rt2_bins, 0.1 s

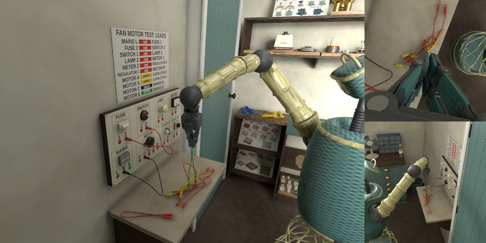R 710 22 1074, -5 -26 -96, -97 23 -1, 3. Base. Camera 617 921 1500, 15 -93 -34, -99 -17 2

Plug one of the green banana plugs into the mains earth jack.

0 128 128 128 128 128 128 242 128 128 128
